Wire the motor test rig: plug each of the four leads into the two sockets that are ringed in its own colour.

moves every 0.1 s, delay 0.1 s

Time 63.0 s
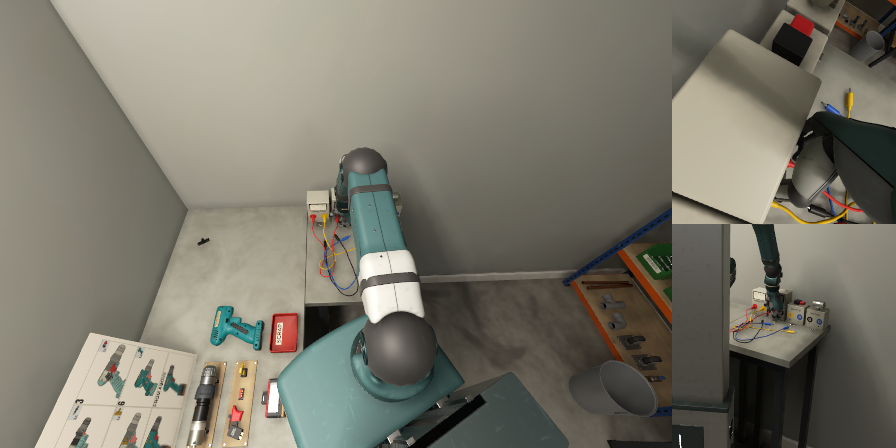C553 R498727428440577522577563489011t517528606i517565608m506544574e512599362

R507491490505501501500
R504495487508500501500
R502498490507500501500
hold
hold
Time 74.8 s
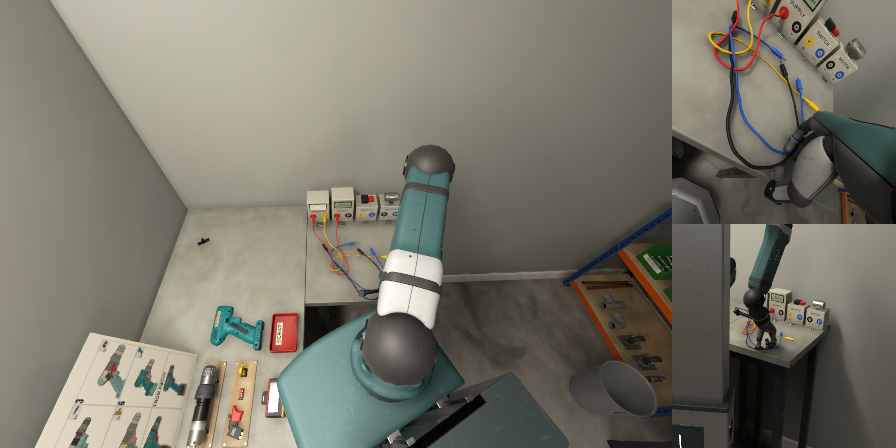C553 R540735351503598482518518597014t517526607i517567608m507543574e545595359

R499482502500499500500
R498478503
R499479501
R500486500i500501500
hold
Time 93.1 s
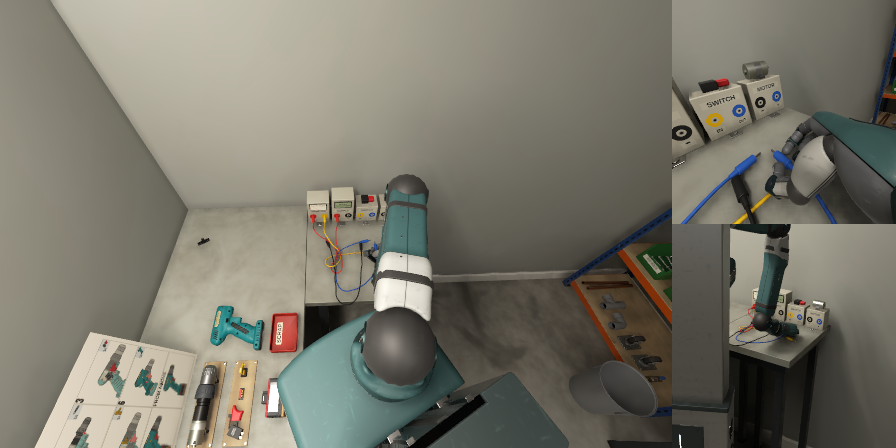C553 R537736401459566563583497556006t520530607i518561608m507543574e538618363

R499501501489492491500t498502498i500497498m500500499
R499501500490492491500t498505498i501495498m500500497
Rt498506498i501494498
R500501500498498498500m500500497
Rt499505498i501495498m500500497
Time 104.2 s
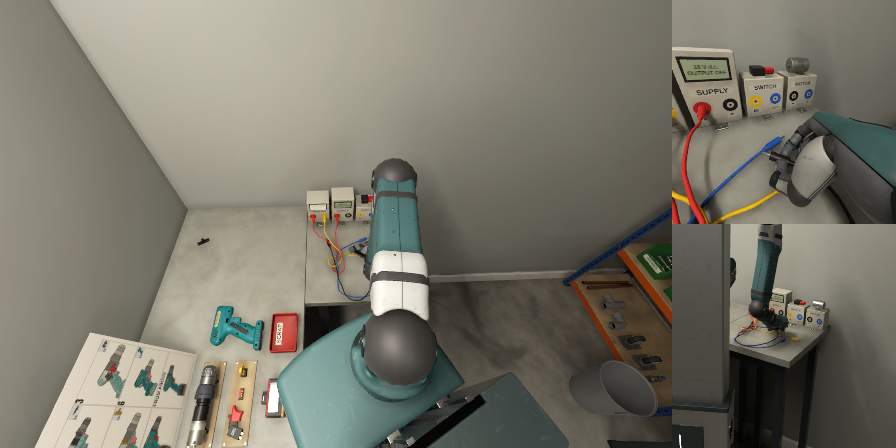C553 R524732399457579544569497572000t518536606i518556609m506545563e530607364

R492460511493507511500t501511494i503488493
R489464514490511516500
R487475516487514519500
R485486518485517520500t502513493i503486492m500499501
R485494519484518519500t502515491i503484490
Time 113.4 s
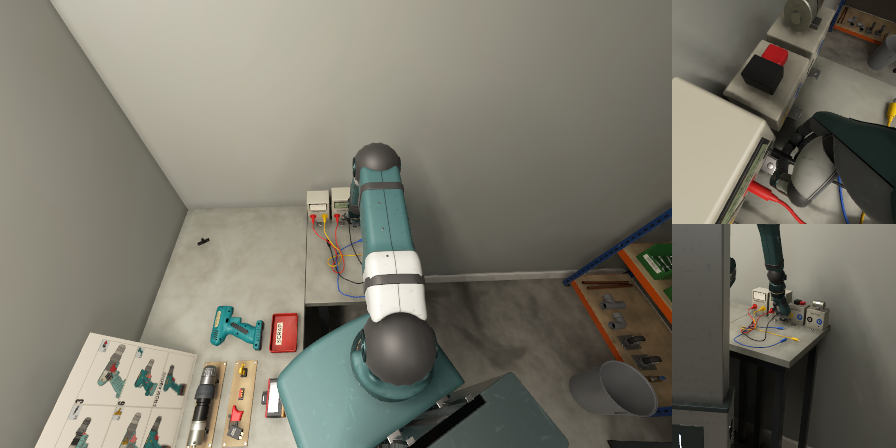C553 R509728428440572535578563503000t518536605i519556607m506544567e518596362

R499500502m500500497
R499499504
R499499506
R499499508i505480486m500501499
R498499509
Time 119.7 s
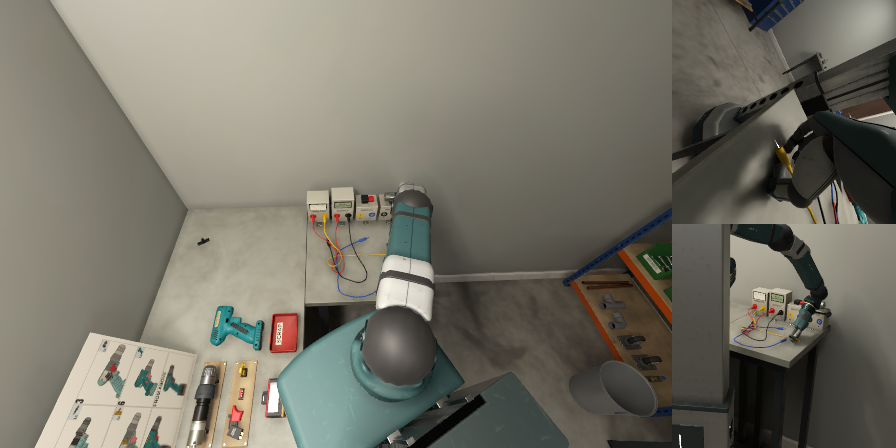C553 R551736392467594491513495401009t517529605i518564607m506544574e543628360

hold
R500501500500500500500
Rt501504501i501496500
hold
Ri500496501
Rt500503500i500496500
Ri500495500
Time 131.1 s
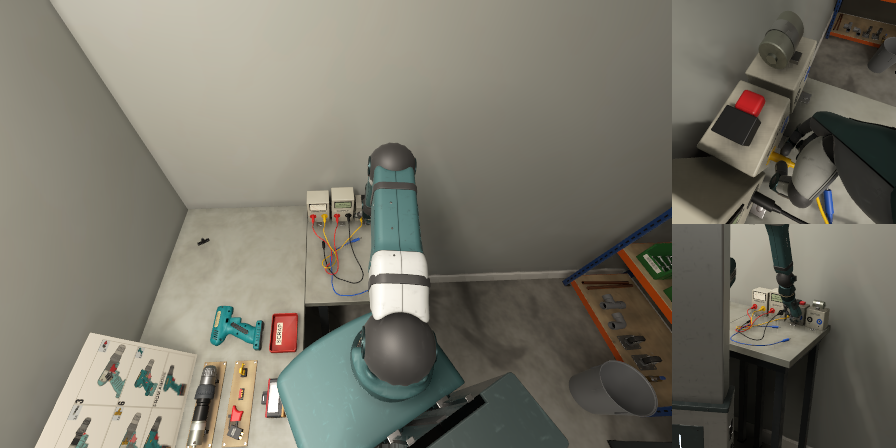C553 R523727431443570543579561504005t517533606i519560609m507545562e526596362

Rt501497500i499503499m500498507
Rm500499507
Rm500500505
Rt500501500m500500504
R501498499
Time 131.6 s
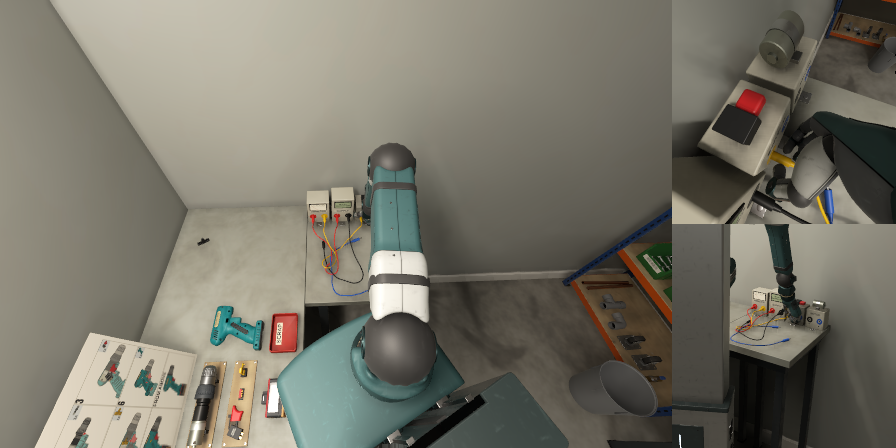C553 R523727431443570543579561504010t518528606i518565608m507543572e526596362

R503496497
R507490492500501500500
R510484486500502500500
R510478482498505501500
R507478480494509503500
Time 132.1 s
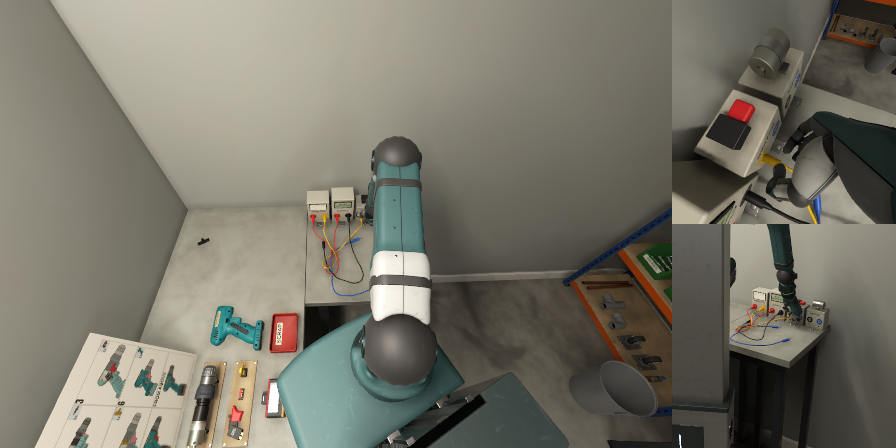C553 R526722427444570544579561502010t518529607i518565608m507543574e528591361

R499483480489514506500
R490492481483520507500
R484499483478524507500
R482502484476526505500
R481503484476526502500
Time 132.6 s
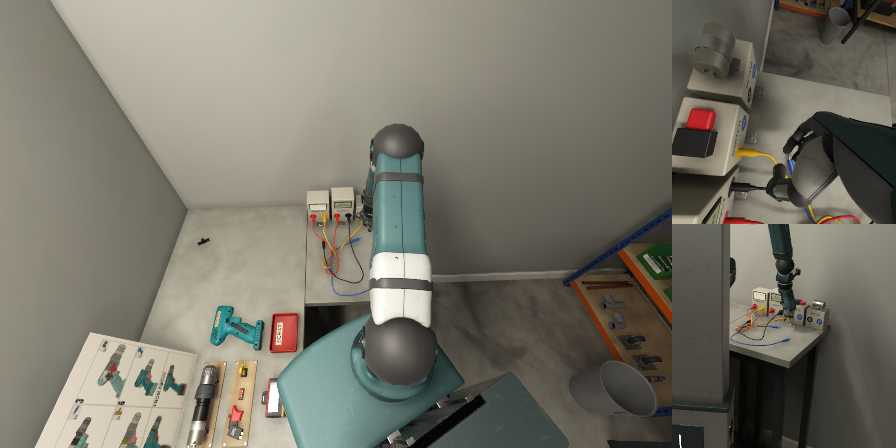C553 R523717417451576542566564462010t518529607i518565608m507543574e526582358

R481502484475526499500
R480502484475526496500
R481503484476525492500
R484503486479521491500
R488502489484516492500
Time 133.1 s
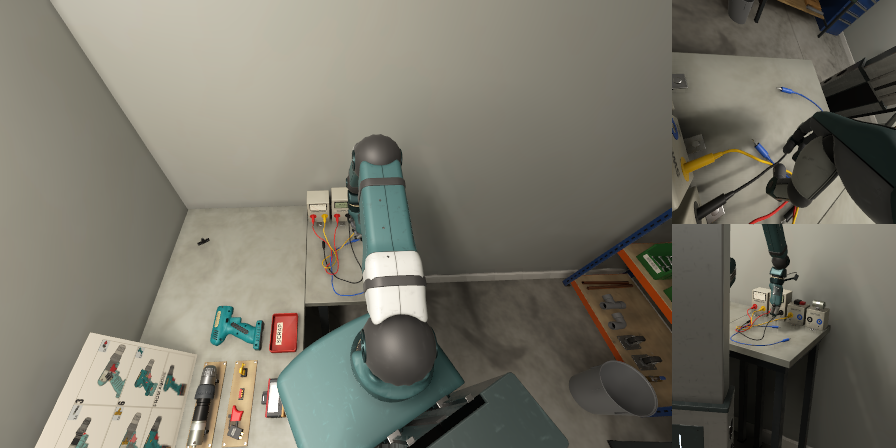C553 R514718408472593525540534415010t518529607i518565608m507543574e518590361

R493501493490509494500
hold
hold
R501500501500500500500
hold
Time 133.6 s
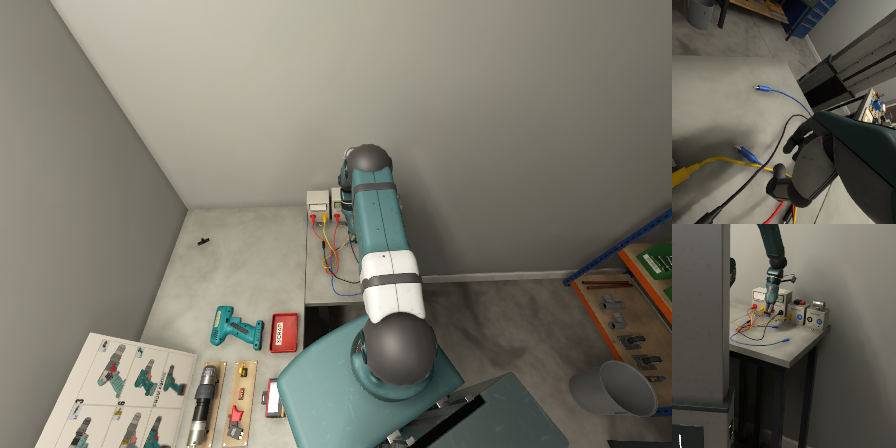C553 R512719405481597516532521407010t518529607i518565608m507543574e514597362

hold
R506503502500501500500
R512507504500503500500
R516512505500503500500
R514516505500503500500
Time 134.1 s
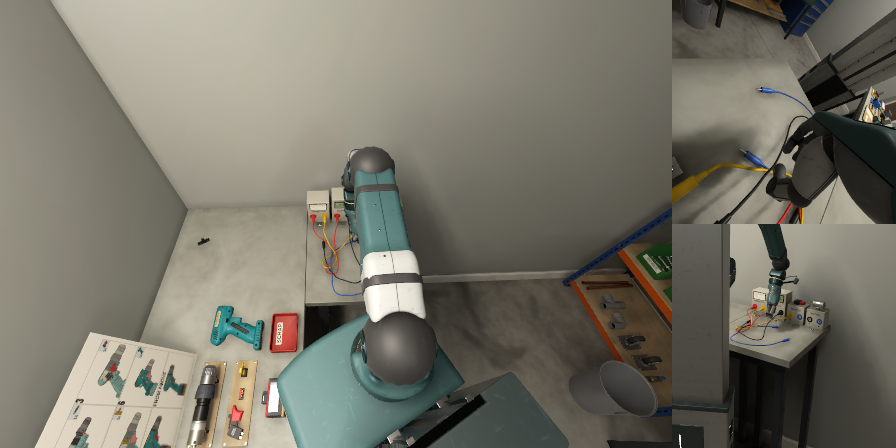C553 R515721407481597516529521407010t518529607i518565608m507543574e516598363

R508518503
R502518501
R499517500
R499516501
R500512503
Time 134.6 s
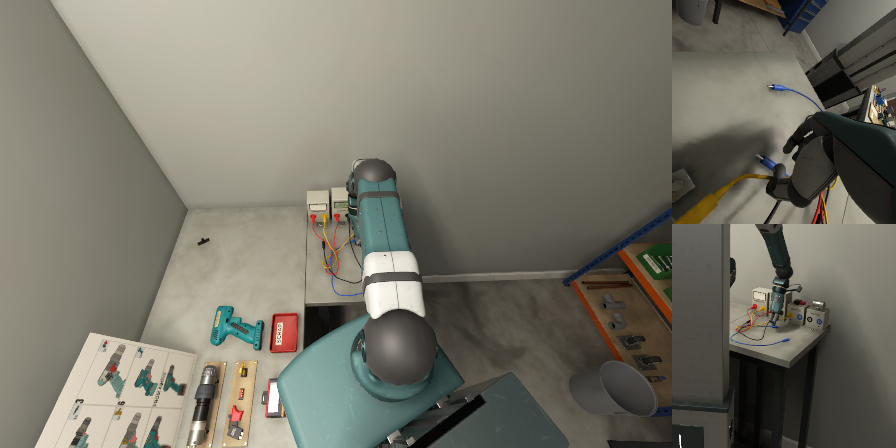C553 R518730408482597516527521406010t518529607i518565608m507543574e518607364

R500509505
R500508506
R500508505
R500507503
R500506501
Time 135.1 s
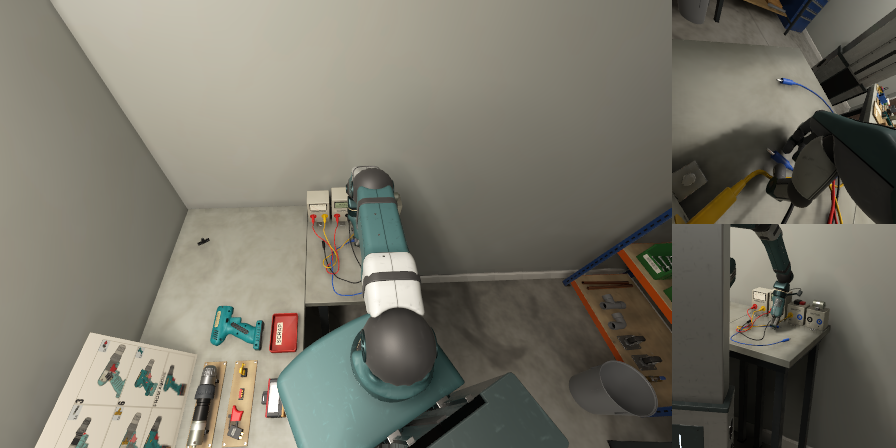C553 R518735410482597516527521406009t517529607i518565608m507543574e518614364

R500504500
hold
hold
Rt500505500i500496501
hold
R500502500i500496501
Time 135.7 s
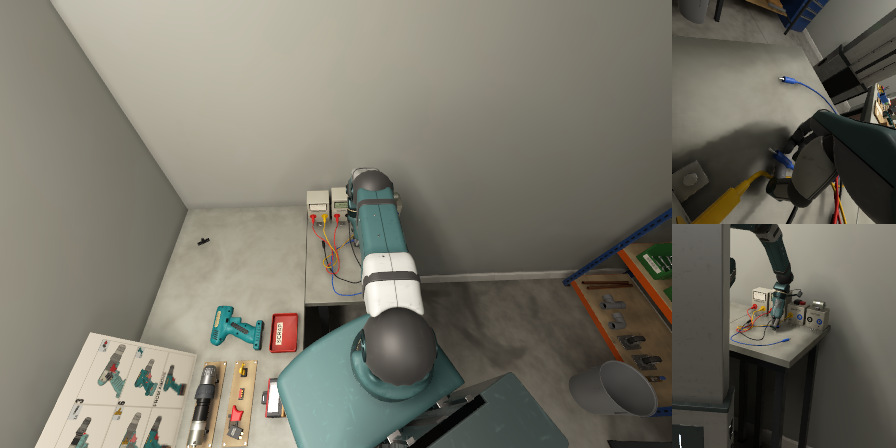C553 R518736410482597516527521406008t518530607i518563607m507543574e518616364

Ri501495500
Rt500502500
Rt500498500i501495500
Rt500500499i500498499
Rt500504498i500496498m500500498
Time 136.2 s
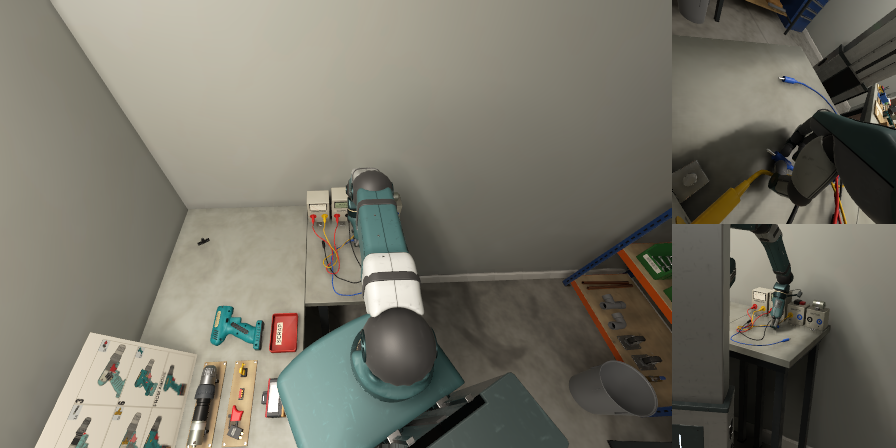C553 R518736410482597516527521406001t518533607i519557608m507543574e518616364

Rt501506498i501496498m500500497
Ri501496498m500500497
Ri501495498m500500497
Rt500506498m500500497
R500502500t500506497m500500497
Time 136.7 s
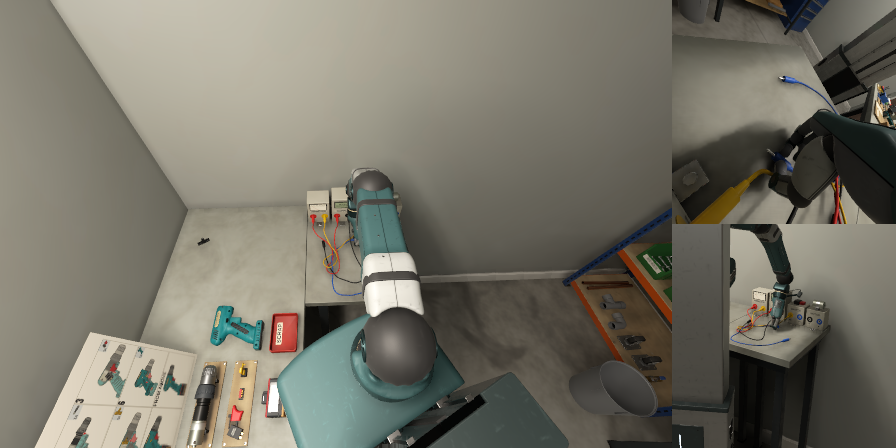C553 R518736410482597516527521406001t518534607i519556608m507543570e518616364

hold
Rm500500497
hold
R501502498m500500497
R503502495498501500500
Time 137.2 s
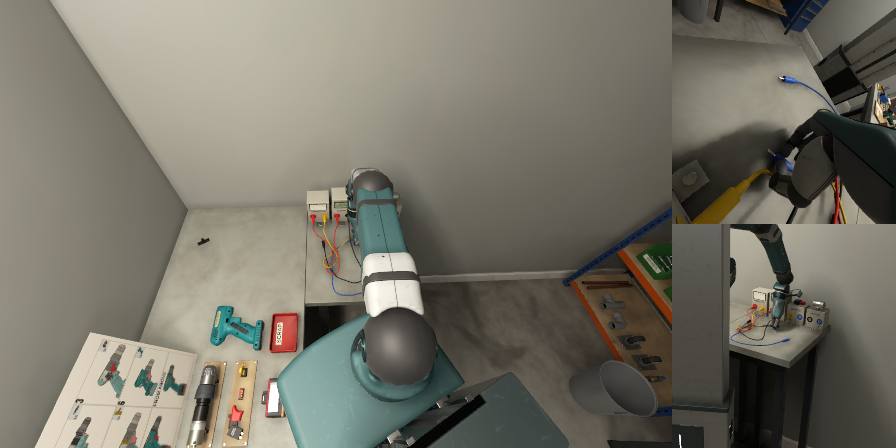C553 R518736410482597516527521406001t518534607i519556608m507543566e518616364

R506503491495501500500
R510503487492502500500m500501499
R514503485490503500500
R517503485488504500500
R515501488488503500500
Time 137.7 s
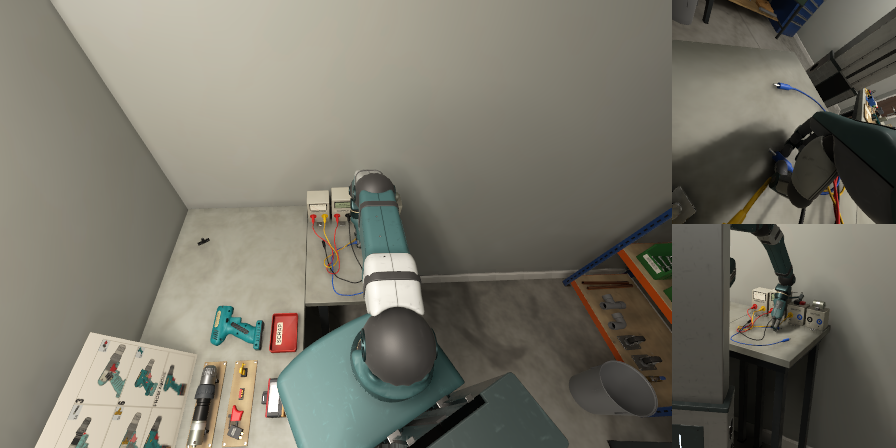C553 R521736406482598508525512404001t517534606i519556608m507544564e521619364

R511497491490503500500
R508492495495499502500
R505488497503494506500
R504486499512488509500
R504486499518483511500
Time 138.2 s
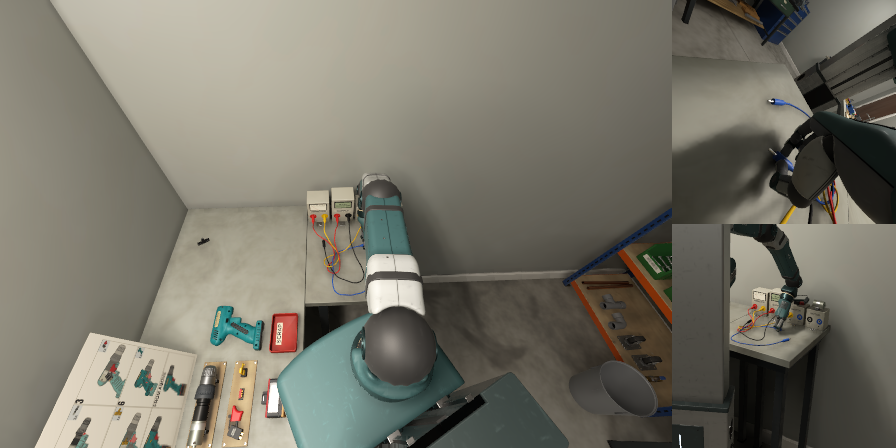C553 R526734401479598497525502403001t517534606i519556608m507544563e524621364

R504489499522479512500
R504492500523477511500
R504496500523476508500
R504498500523475506500
R504499500523474504500
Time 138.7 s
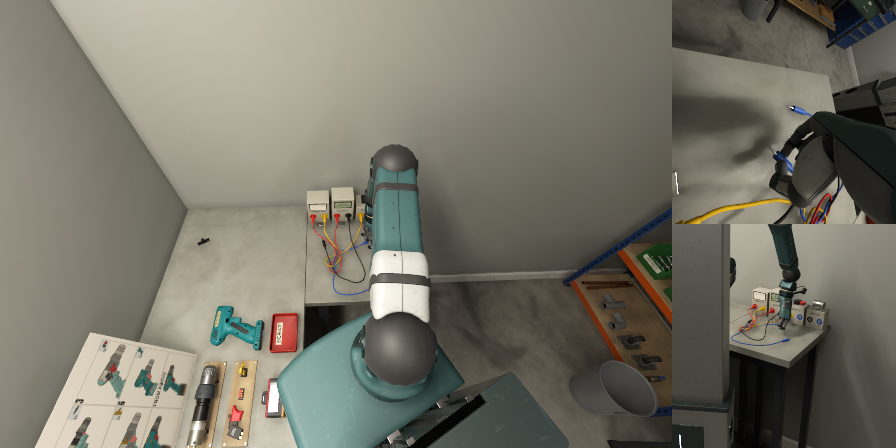C553 R528729402458588520553542426001t517534606i519556608m507544563e528595362

R505500501523474501500
R505500501522474499500
R505500501522474496500
R504500501522474494500
R505501501522474491500
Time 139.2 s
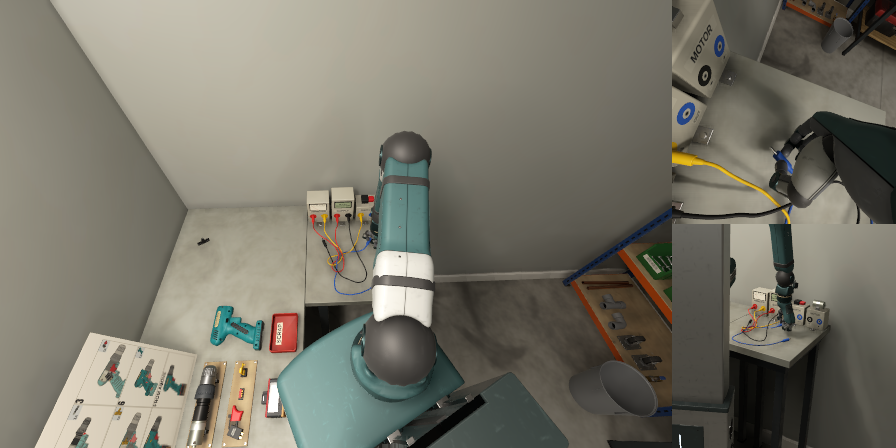C553 R529728403445578530576562478001t518534606i519556608m507544563e531587359

R505501501521475489500
R505501501521475487500
R504502501520476485500
R504503501520477483500
R504505501520479481500
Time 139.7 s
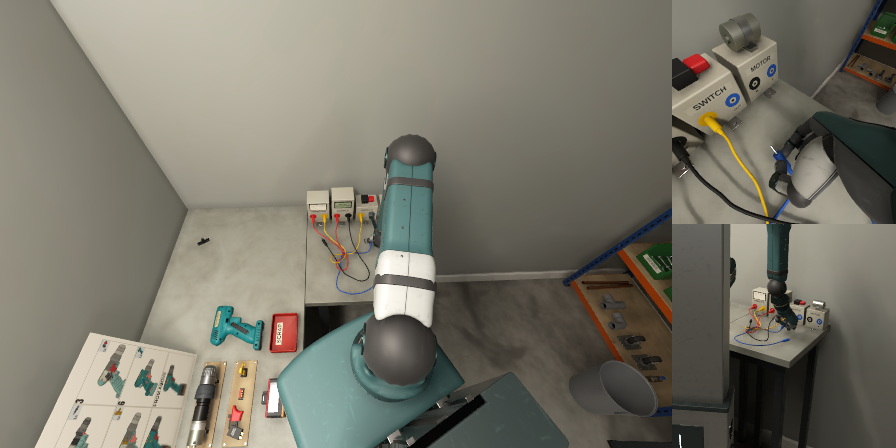C553 R532729403447578533583542535001t518534606i519556608m507544563e534590360

R504506502519480480500
R503509502516483481500
R503511501512488485500
R502513501508493490500
R500513500
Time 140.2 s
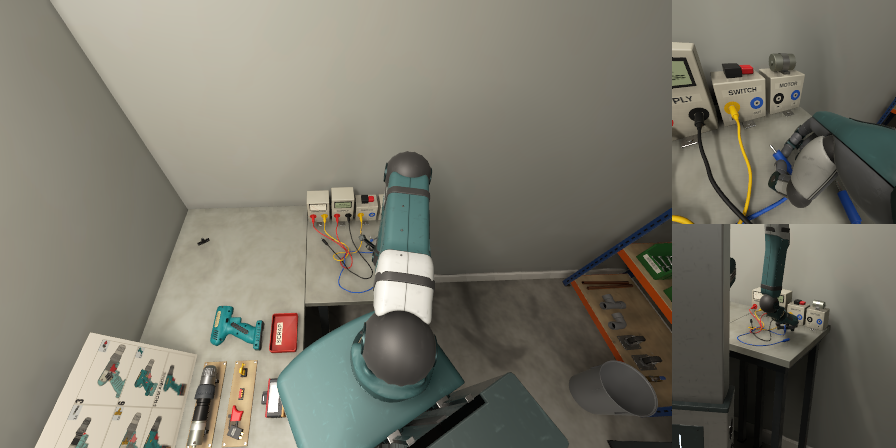C553 R534732404461582541573501568001t519534606i519556608m507544563e536603362

R499511500
R499506500
R500503500
R500502500500500500500
hold
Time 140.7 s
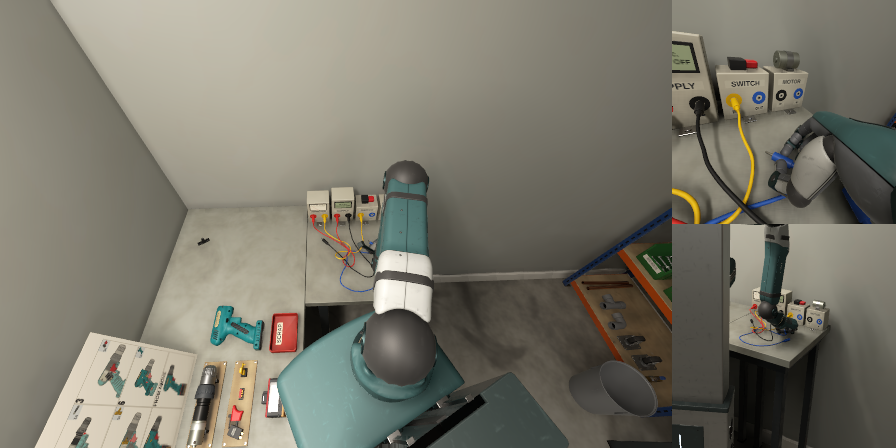C553 R535736404463582543572496570001t519534606i519556608m507544563e536608363

R499502500
hold
hold
hold
hold
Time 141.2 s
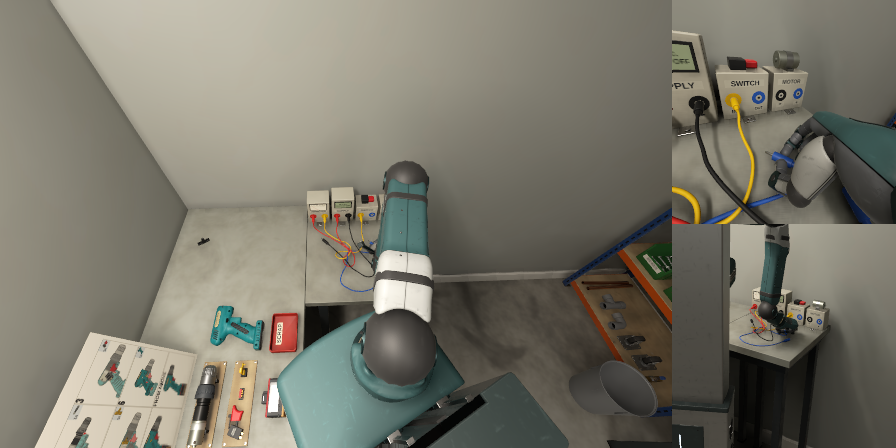C553 R535736404463582543571496570001t519535605i519556608m507544563e536608363

Rt498507498i501492496m500501500
Rt500514493i503486491m500500501
R499499500t501521488i505480486
R499495500t502522486i505479484
R499487501500500501500m500501499
R499478503499501502500t502522486i505479484
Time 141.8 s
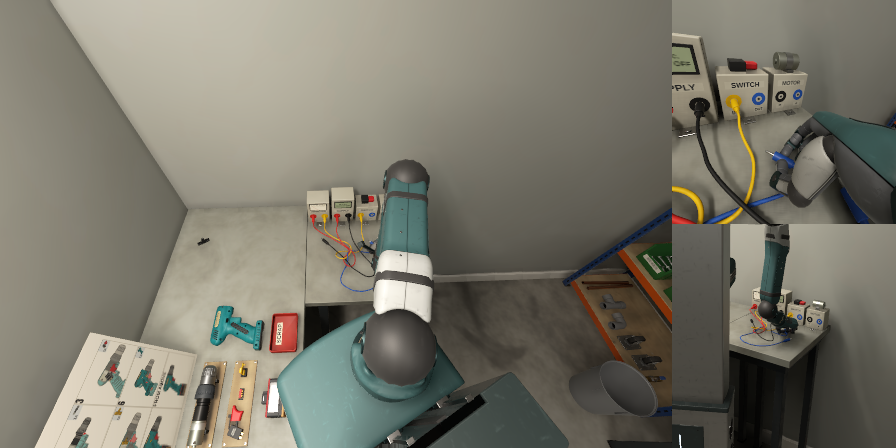C553 R535735404463583543572496570000t517535606i519556608m507544564e536607363

R500466506497504506500
R500459509494508510500
R501462512491512515500
R500471514489515518500
R500484516488518519500
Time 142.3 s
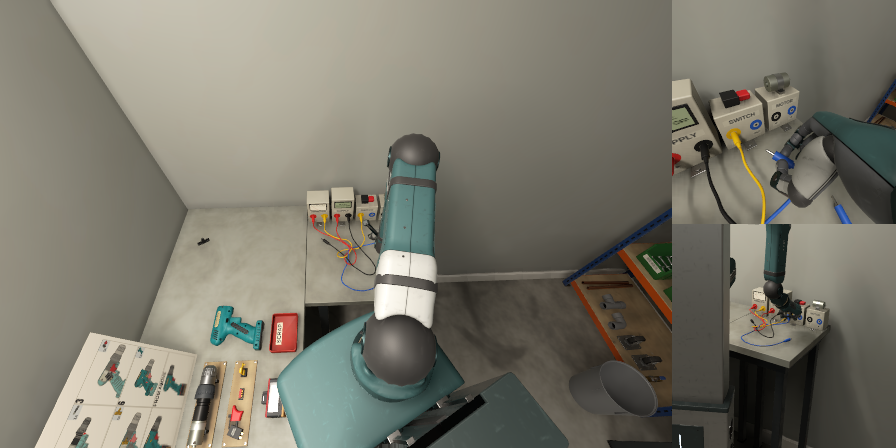C553 R535718408455579541579515559000t517536606i519556608m507545563e535588359

R501494518487520518500
R502501518486521517500
R502504517486521516500
R501510515487519513500
R501517513489516510500
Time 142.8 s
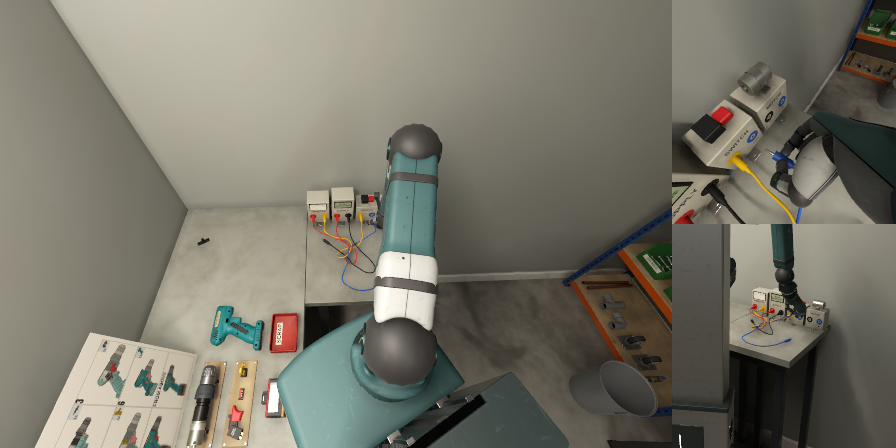C553 R534716417446573541584550521000t517536606i519556608m507545563e534582357

R501522510493511506500
R501522507497505503500
R501518504
R501512502
R501506501
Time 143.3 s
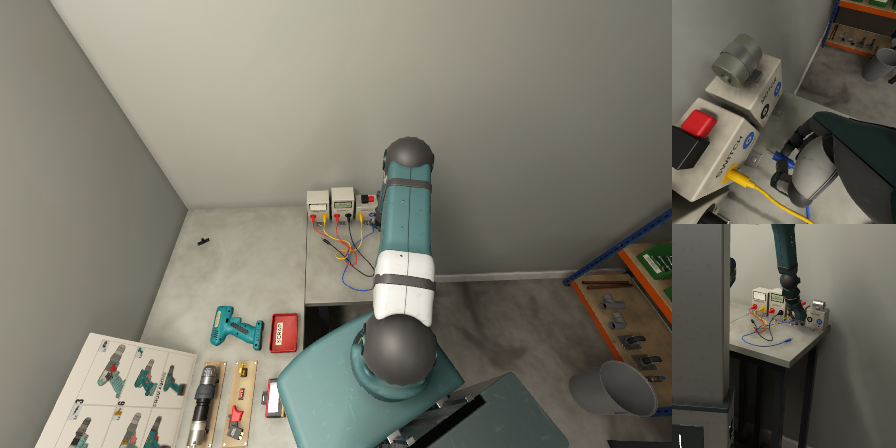C553 R534726421446573542581558505000t517536606i519556608m507545563e534591360

R501502500500500500500
hold
hold
hold
hold
R500500507496498500500
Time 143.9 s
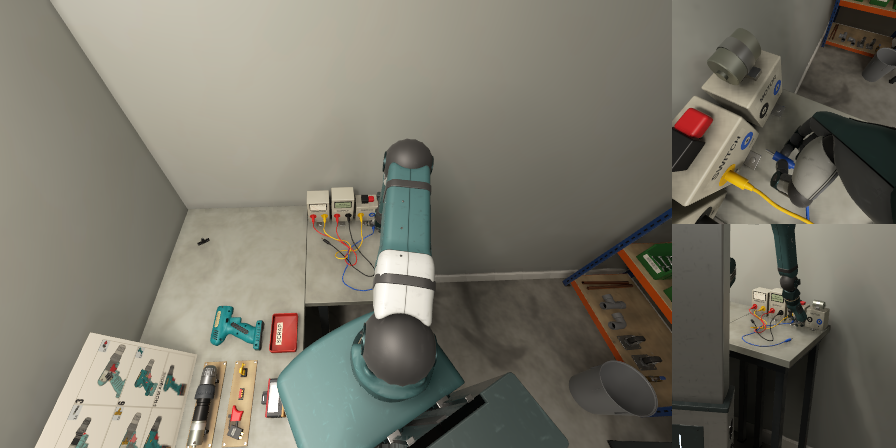C553 R535727421446573542581558505000t517536606i519556608m507545563e534592361

R500500513492496500500
R501499517490496500500
R501499516491496500500
R501499510494497500500
hold
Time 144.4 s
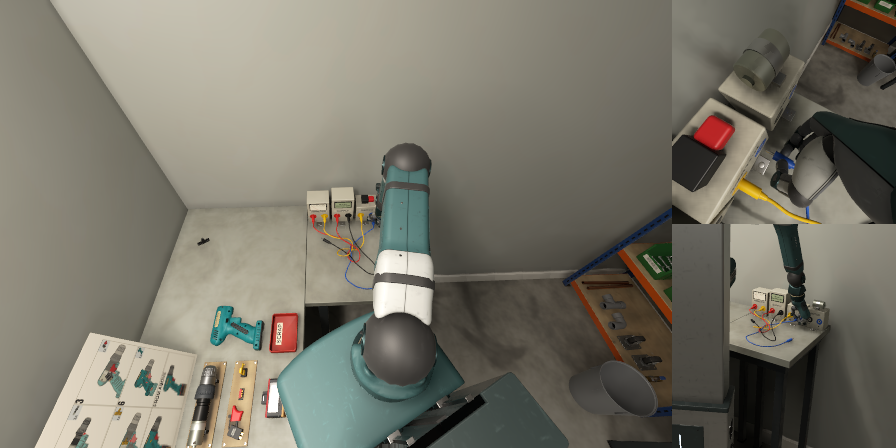C553 R535727427443577529581558503000t517536606i519556608m507545563e534595361

hold
R500499500
hold
R500500501
R500500503
R500500503
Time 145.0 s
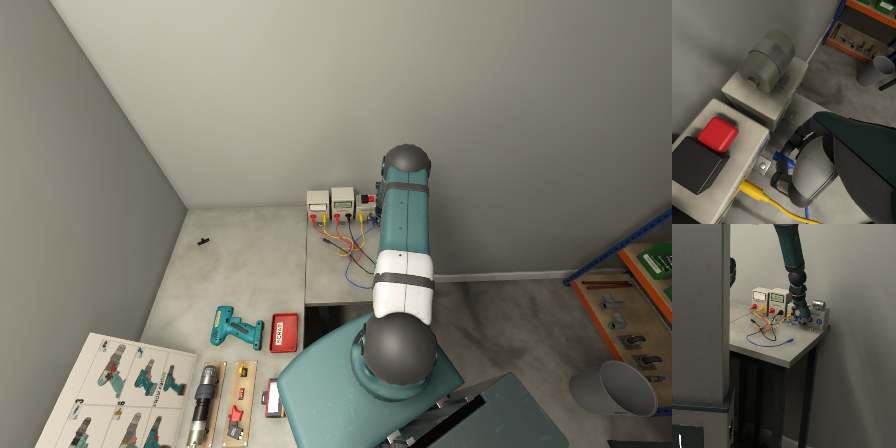C553 R535727427443578528581558503000t517536606i519556608m507545563e534596362

R500500503
R500500502
R500500503
R499500503
R499500504
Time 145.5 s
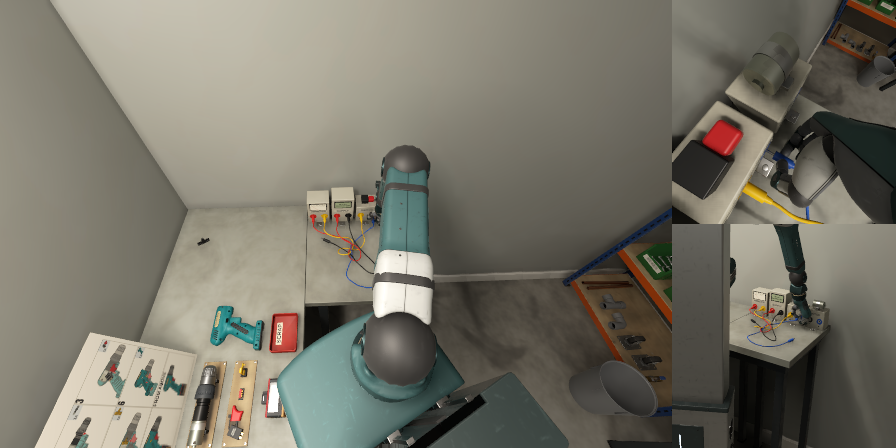C553 R535727429443578528581558502000t517536606i519556608m507545563e534597362

R500500505
R500500505
R500500506
R499500506
R499499506
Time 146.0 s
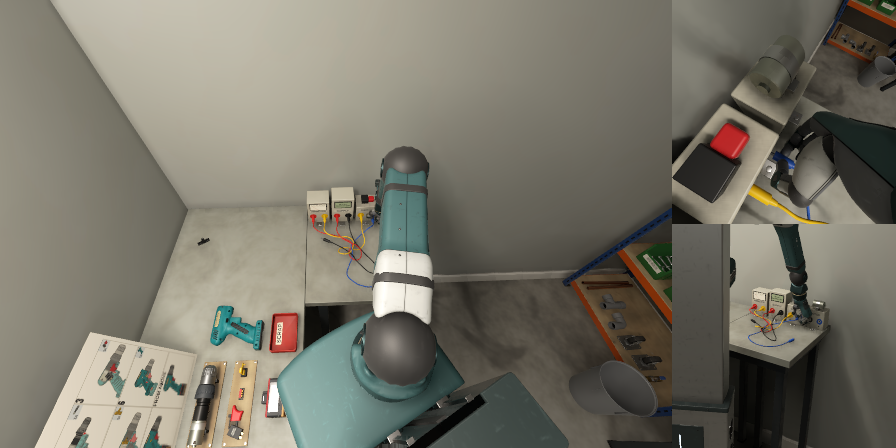C553 R535727431443577528581559503000t516536606i519556608m507545563e533598362

R499499507500499500500
R499499508
R499499509
R499499509
R498498509
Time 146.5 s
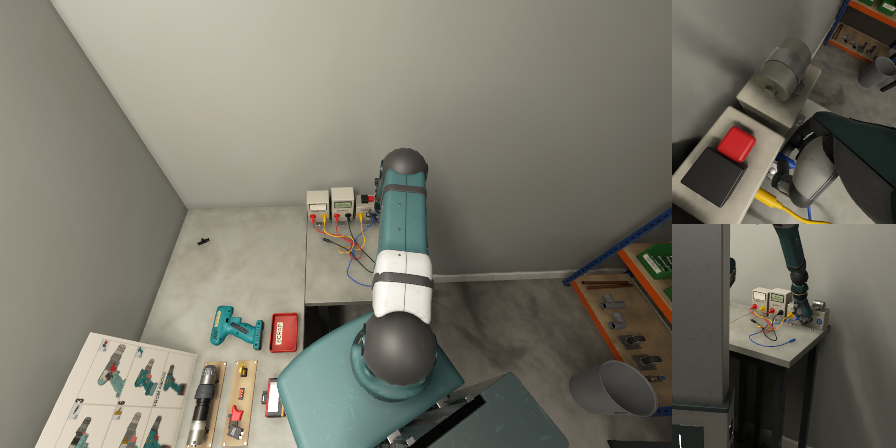C553 R534727432443578527581559503000t516536606i519556608m507545563e533599363

hold
hold
R499499506
R500500502
R501500499
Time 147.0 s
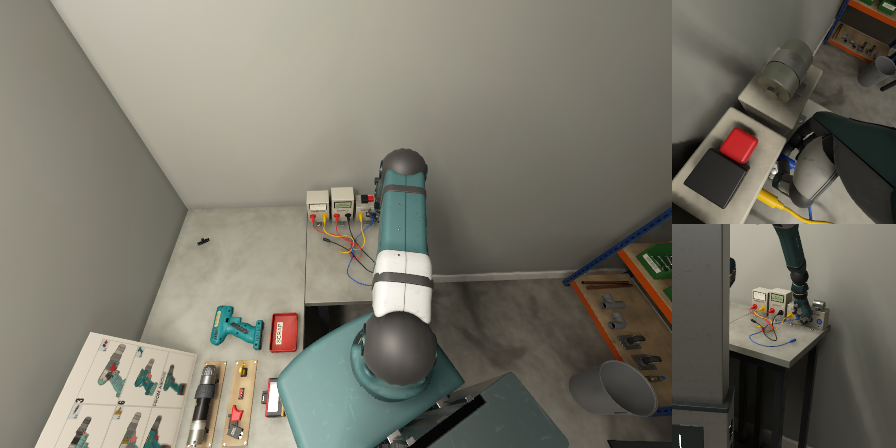C552 R534727433443577527581559502000t515537605i518556608m507545563e533599363

R501500498500500500500
R500500498
hold
hold
R500500499t503516491i503484490
Rt501505498i501495498
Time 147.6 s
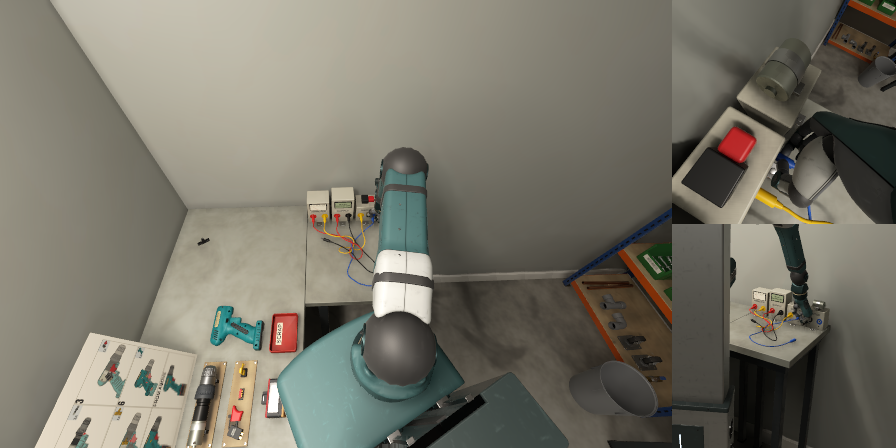C553 R535727432443577528581559503000t516536606i519556608m507545563e533599362

Rt500499500i500501500
Rt499497500i499503500
Rt500495499i499506499m500500501
Rt500492500i499509499m500499505
Ri499507500m500498507
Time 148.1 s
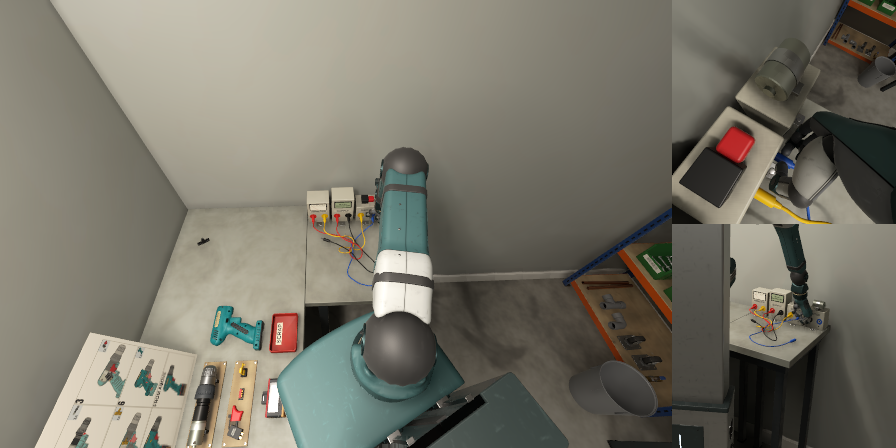C553 R535727432443578528581559503006t516532606i518561608m507545564e533599362

R500500500t501499501i500503500m500499508
hold
Ri500499500m499500504
hold
R502497498
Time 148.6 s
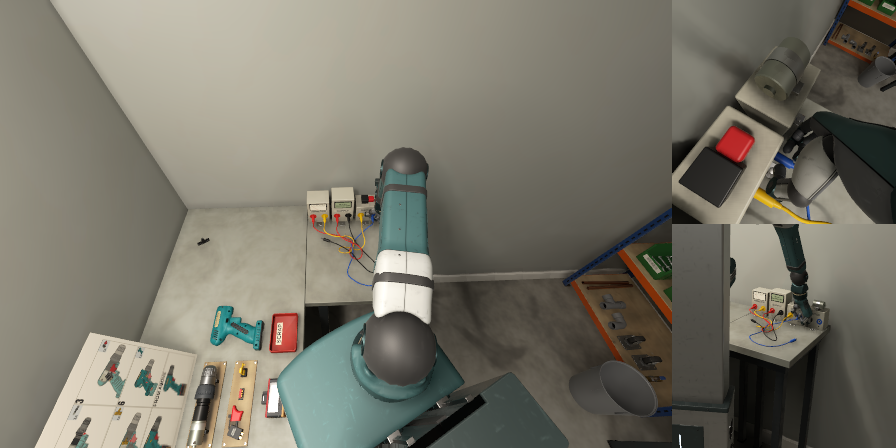C553 R535727432443577528581559503010t517529607i518565608m506543573e533599362

R505493496500501500500
R508486492500502500500
R509481489
R506477485502499499500
R499478482504494497500
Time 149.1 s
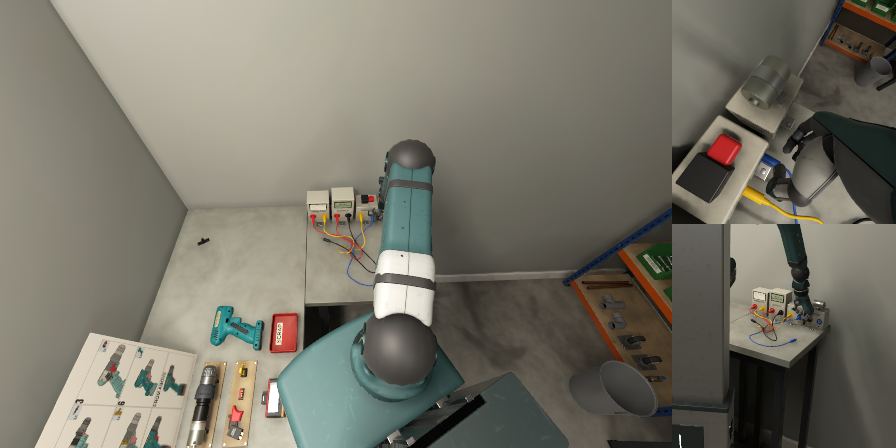C553 R538721428444577529581558501010t517529607i518565608m506543574e535593361

R486485481508485495500
R473493481511477492500
R465498482512473490500
R462498483513472489500
R461499483513472488500
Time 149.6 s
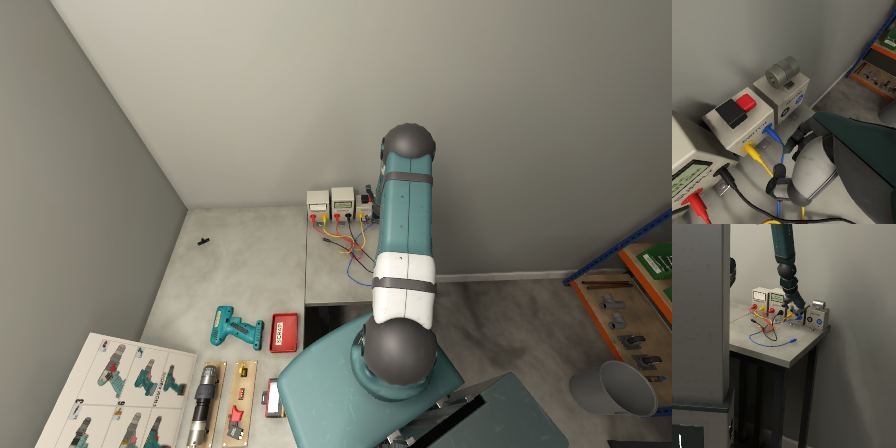C553 R527716418445580523581545538010t517529607i518565608m506543574e531581357

R461500483514473488500
R461503483514473487500
R460508483514473487500
R462518484514475487500
R465526484514478488500
